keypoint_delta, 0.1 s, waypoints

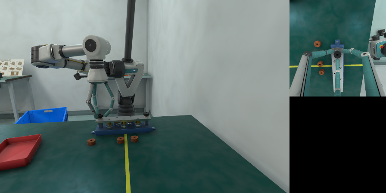R -198 242 660, 0 100 1, 39 -1 92, 34, tips 0 -23 199, 20 12 200, -21 12 199. Base. Camera 329, 0 24 97, 100 0 0

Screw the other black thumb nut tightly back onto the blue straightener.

R500500501546499500454499497t500500500i500500500m501500500 B500500500
